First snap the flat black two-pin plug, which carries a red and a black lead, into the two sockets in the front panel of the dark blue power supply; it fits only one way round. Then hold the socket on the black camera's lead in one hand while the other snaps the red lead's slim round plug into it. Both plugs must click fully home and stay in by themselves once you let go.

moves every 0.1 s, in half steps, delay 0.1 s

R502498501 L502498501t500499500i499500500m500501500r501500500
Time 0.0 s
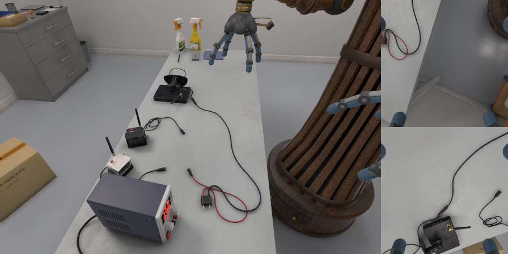C543 R542602466492599485405488471196t500390679i609500679m500609679r391500679e646556499 L599590334470591529561495579196t500610679i610500679m500390679r390500679e713550355

R493496475495498502500t500506500i494500500m500494500r506500500 L486496498504492502500t500494500i494500500m500506500r506500500
R481494437488492503500t500512500i489500500m500489500r511500500 L461492494508478506500t500488500i488500500m500512500r512500500
R474494415483488504500t500511500i489500500m500489500r511500500 L446488490512470507500t500489500i489500500m500511500r511500500
R471494409481488505500t500508500i489500500m500489500r511500500 L442488488514468508500t500492500i489500500m500511500r511500500
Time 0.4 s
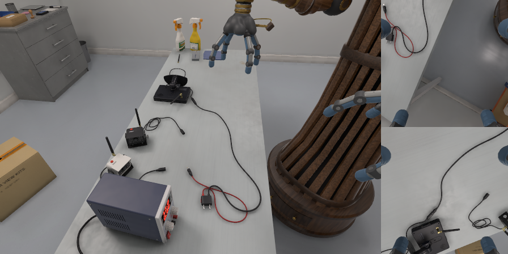C543 R538601454492597477407484467178t500401679i599500679m500599679r401500679e642557497 L591588332463588530550491586177t500598679i598500679m500402679r402500679e708550355

R470492409481490505500t500505500i489500500m500489500r511500500 L442488488513466510500t500495500i489500500m500511500r511500500
R473492410481490505500t500505500i489500500m500489500r511500500 L443486491511466509500t500495500i489500500m500511500r511500500e480500500
R475490411479488504500t500506500i489500500m500489500r511500500 L445486492511466509500t500494500i489500500m500511500r511500500e482498497
R474490408478488506500t500507500i489500500m500489500r511500500 L446486490513466510500t500493500i489500500m500511500r511500500
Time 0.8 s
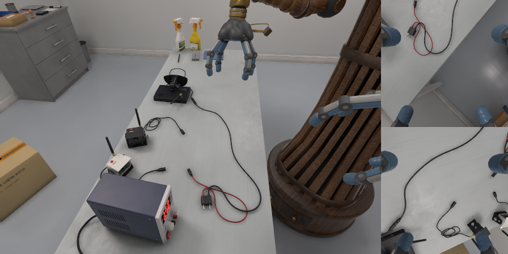C543 R530599430492592461411475461154t500410679i584500679m500584679r416500679e633557493 L576586329450582528524483595154t500590679i583500679m500417679r417500679e703550354

R471492409480490507500t500508500i489500500m500489500r511500500 L444486489513468510500t500492500i489500500m500511500r511500500
R471492409481490505500t500508500i489500500m500489500r511500500 L441486490510468511500t500491500i489500500m500511500r511500500
R471492409481488505500t500509500i489500500m500489500r511500500 L441488490510466511500t500491500i488500500m500512500r512500500
R471492409480488507500t500509500i488500500m500488500r511500500 L443488491513466510500t500491500i488500500m500512500r512500500
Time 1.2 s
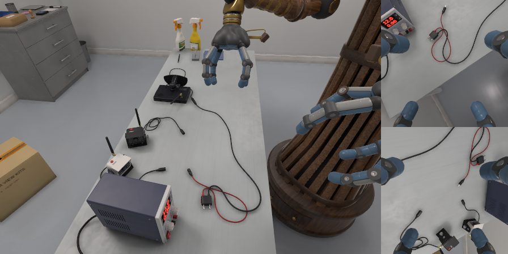C543 R524597408493585448416467458130t500421679i570500679m500570679r430500679e624556487 L562583326439576522502473596129t500579679i569500679m500431679r431500679e699550354

R473492410478490506500t500509500i488500500m500488500r512500500 L443486491513466510500t500491500i488500500m500512500r512500500
R473492410479490504500t500509500i488500500m500488500r512500500 L443486491511466509500t500491500i488500500m500512500r512500500e481496494
R471492409480488507500t500511500i488500500m500488500r512500500 L443486491511466509500t500489500i488500500m500512500r512500500e479496493
R471492409480488507500t500512500i487500500m500487500r513500500 L444486489510466511500t500488500i488500500m500512500r512500500e476496496
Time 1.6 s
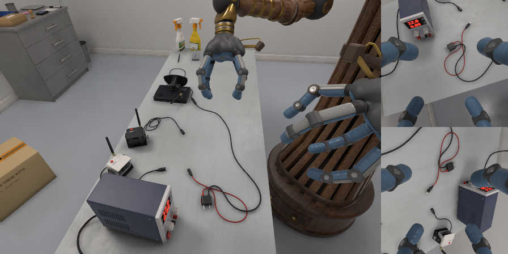C543 R518596390495577436420459456106t500432679i557500679m500557679r442500679e615555481 L550581324432572514482464592105t500568679i557500679m500443679r443500679e694549353

R471492409481490505500t500512500i487500500m500487500r513500500 L443484491512466512500t500488500i487500500m500513500r513500500
R471492409481490505500t500513500i494500500m500494500r506500500 L443484491513466510500t500487500i487500500m500513500r513500500
R473492410480490507500t500513499i494500499m500494499r506500499 L443486491511468509500t500487500i494500500m500506500r506500500
R471492409480490507500t500512499 L442486493511468509500t500487500i494500500m500506500r506500500
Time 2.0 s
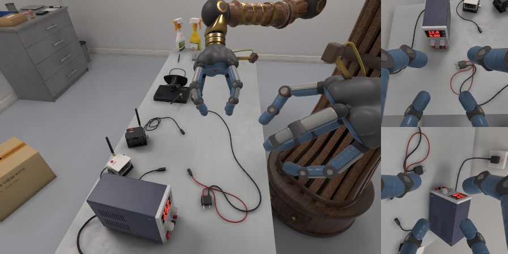C543 R511594368499567426425450456078t500448679i546500679m500546679r453500679e604551472 L536578321425566503463454580074t500551679i543500679m500457679r457500679e687547352

R471492409481490505500t500506498i487500497m500487497r512500497 L443486491511466509500t500494499i498500499m500502499r502500499
R471492409481490505500t500501500i499500500m500499500r501500500 L441484490511466509500t500494498i487500496m500513496r513500496
R480494435485494504500t500502499i497500499m500497499r503500499 L459488495508474508500t500497500i499500500m500501500r501500500
R493496475t500511497i489500496m500489496r511500496 L485494500502488505500t500496499i496500499m500504499r504500499
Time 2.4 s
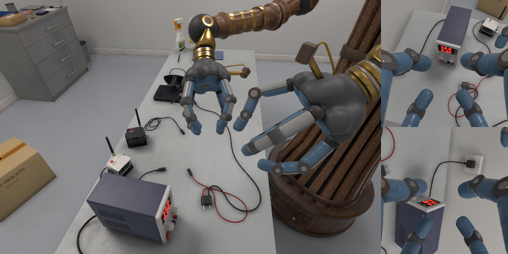C543 R505593349503556417430442458065t500456678i540500678m500540678r460500678e592544463 L524576318422563491448444565058t500542678i536500678m500464678r464500678e679546351

R502496501t500501501i503500501m500503501r497500501 L502494501t500489496i487500495m500513495r513500495
Rt500499501i501500501m500501501r499500501 Lt500501501i502500501m500498501r498500501
Rt500496502i509500503m500509503r492500503 Lt500498500i497500499m500503499r503500499
L499500502t500504502i510500503m500490503r490500503
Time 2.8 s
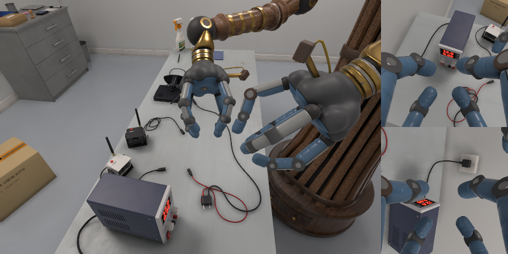C543 R505593349502556417430442459065t500457678i541500678m500541678r459500678e592544463 L524575319422562491448444565051t500538678i532500677m500468677r468500677e679546352

Lt500501501i507500502m500493502r493500502
L500498500
Re493502495 Le497500488
R504496502
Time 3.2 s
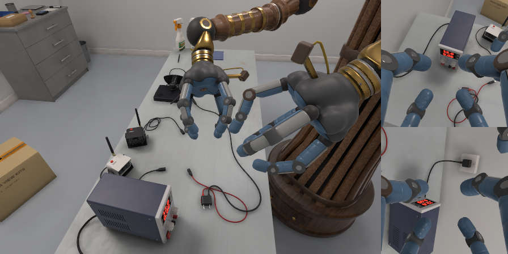C543 R505593349502556417430442459067t500457679i543500679m500543679r457500679e592545463 L524575318422562491448444565059t500540679i539500679m500461679r461500679e679546352

Re493510495 Le494508489
Re493514495 Le494512489
Re493518495 Le492516488
Re493518497 Le492516488
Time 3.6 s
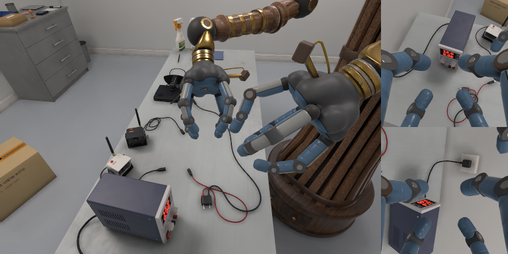C543 R505593349502556417430442459067t500457679i543500679m500543679r457500679e593549463 L524575318422562491448444565059t500540679i539500679m500461679r461500679e679549350

Re493522497 Le492518488
R501496503e493524495 Le492520488
Re493528495 Le491524485
Re492530494 Le489524484
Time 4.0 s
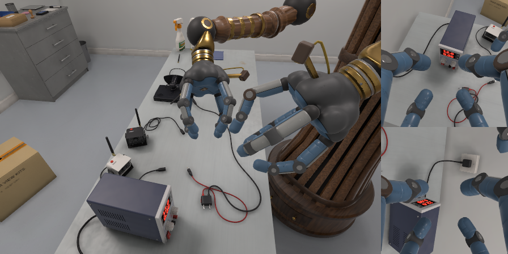C543 R505593349502556417430442459067t500457679i543500679m500543679r457500679e593555463 L524575319422562491448444565059t500540679i539500679m500461679r461500679e678555349

Re492530494 L502496501e490526483
Re490532493 Le488526482
Re490534493 Le488528482
R502496501e490534493 Le488528482
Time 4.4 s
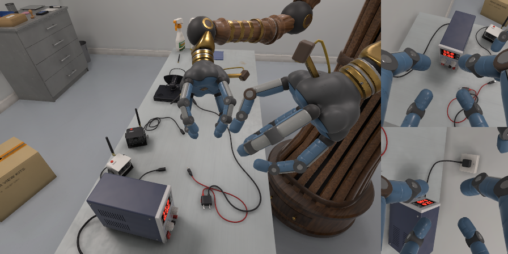C543 R505593349502556417430442459067t500457679i543500679m500543679r457500679e592563463 L524575318422562491448444565059t500540679i539500679m500461679r461500679e677562346

Re490534493 Le488528482
Re488534493 Le486526481
Re488532493 Le486526481
Re488532493 Le486526481
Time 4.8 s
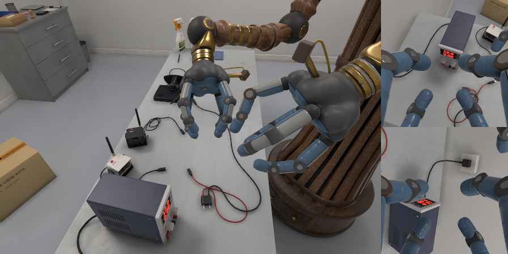C543 R505592349502556417430442459067t500457679i543500679m500543679r457500679e591572462 L524575318422562491448444565059t500540679i539500679m500461679r461500679e675568343

Re486532492 Le486526481
Re486532492 Le486526481
Re487532490 Le486524481
Re487530490 Le485524480
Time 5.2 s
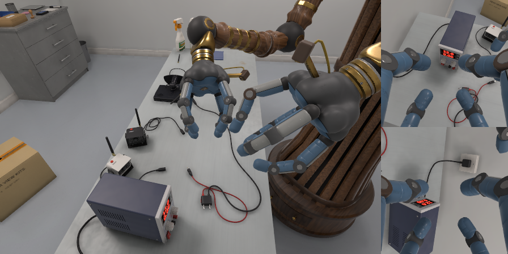C543 R505592349502556417430442459067t500457679i543500679m500543679r457500679e590580461 L524575318422562491448444565059t500540679i539500679m500461679r461500679e673575340

R502498501e486530492 Le485522480
Re486530492 Le486522481
Re485530489 Le485522480
Re485530489 Le485522480
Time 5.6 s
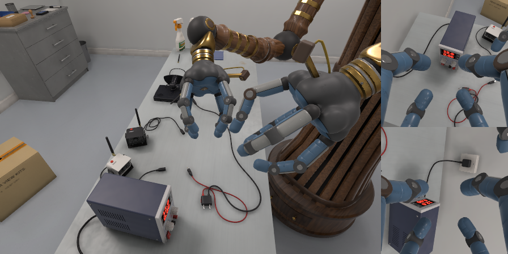C543 R505592349502556417430442459067t500457679i543500679m500543679r457500679e588587460 L524575318422562490448444565059t500540679i539500679m500461679r461500679e670581336

Re485530489 Le485522480
Re485530489 L502498501e485522480
R502500501e484528491 Le484520482
Re486522492 L502498501e487516484
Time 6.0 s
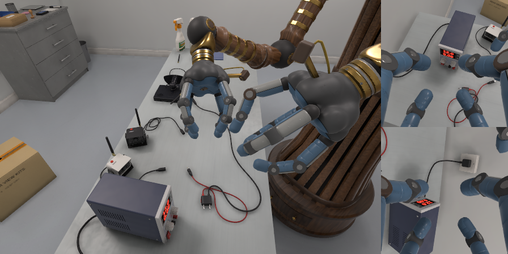C543 R505593349502556417430442459067t500457679i543500679m500543679r457500679e585595458 L524575318422562491448444565059t500540679i539500679m500461679r461500679e668586332

Re488516493 Le490512487
Re490512493 Le490510489
Re490510493 Le491508492
Re492508494 Le492506492
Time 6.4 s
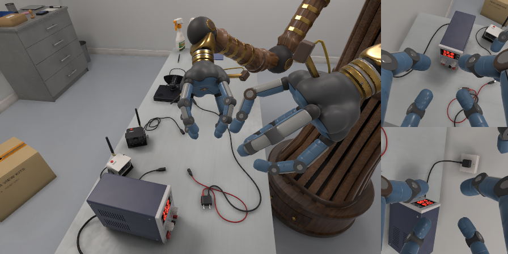C543 R505593349502556417430442459067t500457679i543500679m500543679r457500679e584599457 L524575318422562491448444565059t500540679i539500679m500461679r461500679e666589330

hold
Re493504495 L502500501e495504496
hold
hold
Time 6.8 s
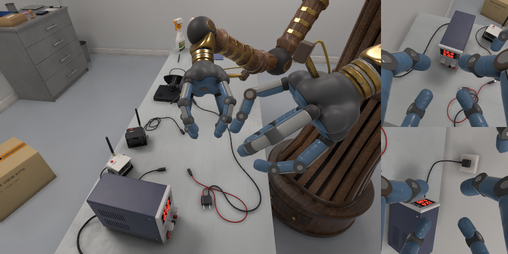C543 R505593349502556417430442459067t500457679i543500679m500543679r457500679e583600457 L524575318422562491448444565059t500540679i539500679m500461679r461500679e665590329

hold
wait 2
R501502503
R501506503e496506498 Le493502495
R502510501e497512497
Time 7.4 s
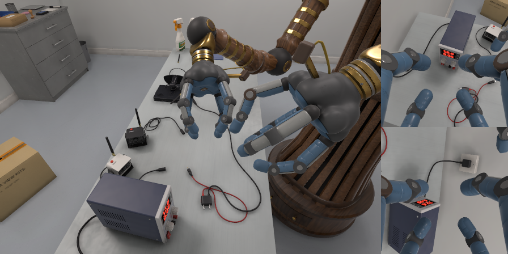C543 R505593349502556417430442459067t500457679i543500679m500543679r457500679e583601457 L524575318422562491448444565059t500540679i539500679m500461679r461500679e665590329

R502514501e497514497 L501496503e491506492
R502518501e496516498 Le489506491
R501522503e496520498 Le490510489
R501524503e496524498 Le488510488
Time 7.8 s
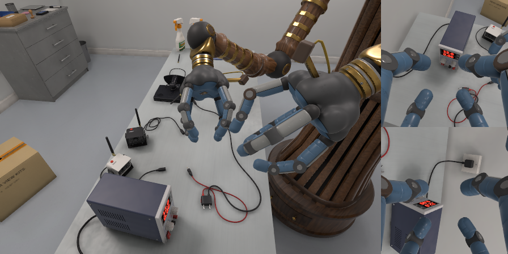C543 R505597349502556417430442459067t500457679i543500679m500543679r457500679e583605457 L524575318422562491448444565059t500540679i539500679m500461679r461500679e663593327

R502526501e497526497 Le486512487
R502530501e497530497 Le484514487
R502534501e496534498 Le485514485
R501536503e496536498 Le483514484
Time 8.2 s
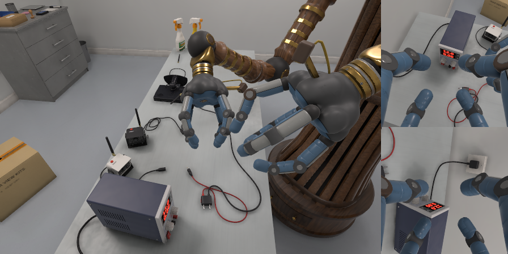C543 R505604349502556417430442459067t500457679i543500679m500543679r457500679e583613457 L524575318422562491448444565059t500540679i539500679m500461679r461500679e661596324

R501538503e496538498 Le483514484
R504540502e496538498 Le483514484
R502540501e499538497 Le482514486
R501540503e499538497 Le482514486
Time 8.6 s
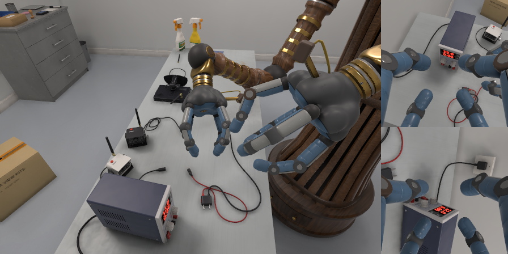C543 R505615349502556417430442459067t500457679i543500679m500543679r457500679e583622457 L524575319422562491448444565059t500540679i539500679m500461679r461500679e657600321

R501542503e498538499 Le482514486
R502542501e498538499 Le483514488
R502540501e498538499 Le483514488
R502540501e496538498 Le483512488
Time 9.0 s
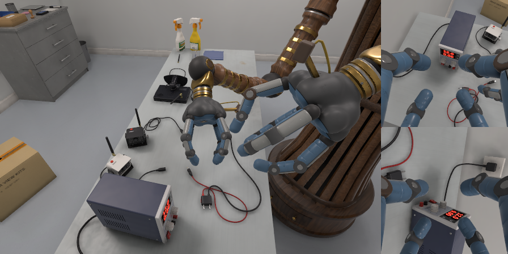C543 R505623349502556417430442459067t500457679i543500679m500543679r457500679e583631457 L524575318422562491448444565059t500540679i539500679m500461679r461500679e654603318

R501538503e496538498 Le483512488
R501536503e497538497 L502498501e483512488
R502534501e495538496 Le483512488
R502532501e495536496 Le483512488
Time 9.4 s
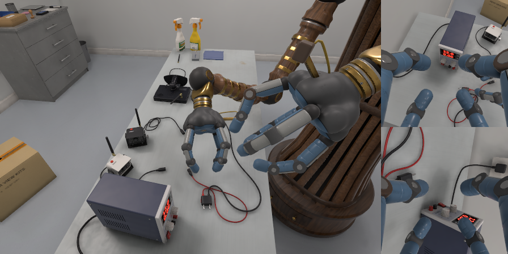C543 R505632349502556417430442459067t500457679i543500679m500543679r457500679e583640457 L524575318422562491448444565059t500540679i539500679m500461679r461500679e651606315

R501530503e495534496 Le484510491
R502526501e494528498 Le488510493
R502522501e496522498 Le491508496
R501520503e496518498 Le493506497
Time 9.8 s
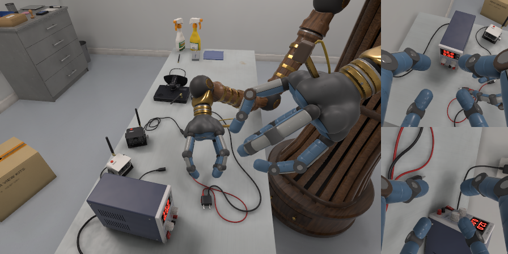C543 R505639349502556417430442459067t500457679i543500679m500543679r457500679e583647457 L524575318422562491448444565059t500540679i539500679m500461679r461500679e648608313

R501516503e498514499 L501500503e493506497
R502512501e497510497 Le494506498
R502508501e497506497 L502500501
hold
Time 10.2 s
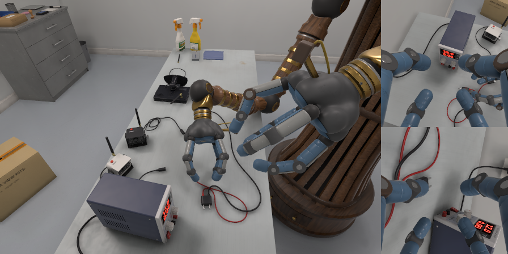C543 R505642349502556417430442459067t500457679i543500679m500543679r457500679e583650456 L524575319422562491448444565059t500540679i539500679m500461679r461500679e647609312

hold
hold
hold
hold
Re504500491
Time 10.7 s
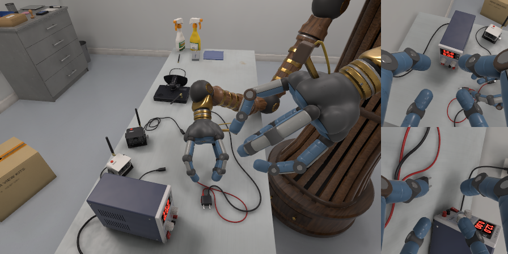C543 R505642349502556417430441459067t500457679i543500679m500543679r457500679e583650456 L524575318422562491448444565059t500540679i539500679m500461679r461500679e647609312

Re512500477
R499500502500500500500
L499500502
hold
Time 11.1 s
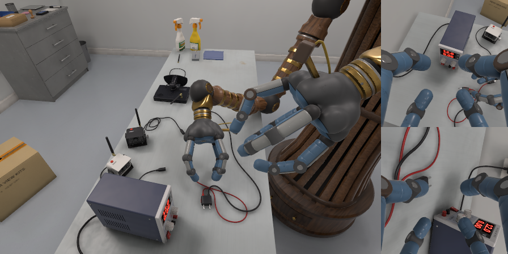C543 R505642349502556417430441459067t500457679i543500679m500543679r457500679e583650456 L524575318422561491448444565059t500540679i539500679m500461679r461500679e647609312

R502502501
hold
R500496500 L502498501
R501488503
R501482503
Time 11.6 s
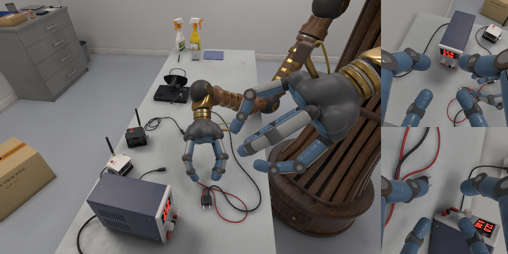C543 R505641349502556417430441459067t500457679i543500679m500543679r457500679e582650456 L524575318422562491448444565059t500540679i539500679m500461679r461500679e647609312

R501482503
L503498503
R502496501
hold
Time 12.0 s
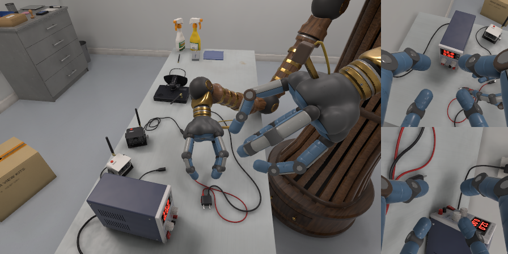C543 R505639349502556417430441459067t500457679i543500679m500543679r457500679e582649455 L524575318422562491448444565059t500540679i539500679m500461679r461500679e647609312

hold
R502496501 L502498501
R501486503e496486498 L501486503e499488502
R501470503e498470499 L501470503e499472502
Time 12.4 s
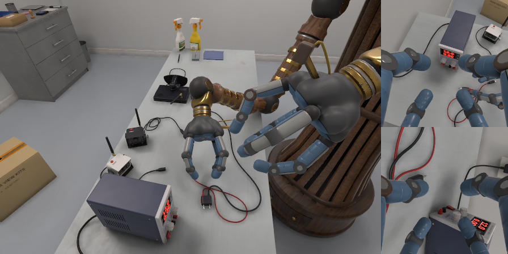C543 R505638349502556417430441459067t500457679i543500679m500543679r457500679e581648455 L524574318422562491448444565059t500540679i539500679m500461679r461500679e647608312

R501458503e498458499 L504458502e499462502
R502460501e498456499 L504458502e499460502
R502468501e499464497 L501468503e499468502
R502484501e499480497 L499484502e499484502
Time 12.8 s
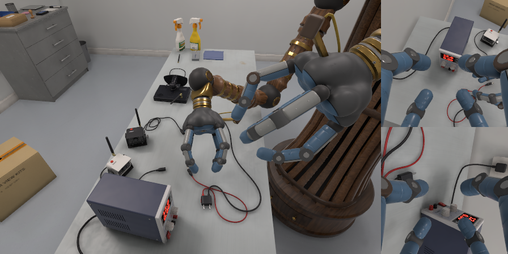C543 R505629349502556417430441459067t500457679i543500679m500543679r457500679e582639455 L524565318422562491448444565059t500540679i539500679m500461679r461500679e647599312

hold
L502500501
hold
hold
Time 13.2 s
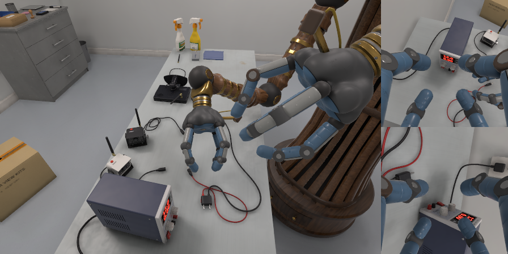C543 R505629349502556417430441459067t500457679i543500679m500543679r457500679e582639455 L524565318422562491448444565059t500540679i539500679m500461679r461500679e647599313

hold
Re504498486
Re512496472
R502498501e517494466
Re518492464
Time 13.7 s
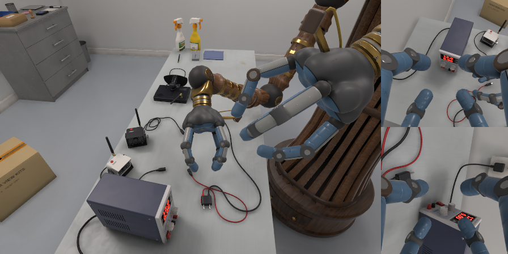C543 R505629349502556417430441459067t500457679i543500679m500543679r457500679e584639451 L524565318422562491448444565059t500540679i539500679m500461679r461500679e647599312

Re518492464
Re518492464
Re517490461
Re517488461
